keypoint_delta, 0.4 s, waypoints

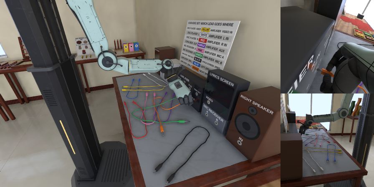R 257 482 712, 32 94 8, 22 0 -97, 1, tips 23 41 128, 25 68 130, 8 54 76, -14 52 67. Base. Camera 1310, -3 49 87, 100 6 0

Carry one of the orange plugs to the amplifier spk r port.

R500500500499500504501500495t500499500i499502500m500500499r500500500 B500500500
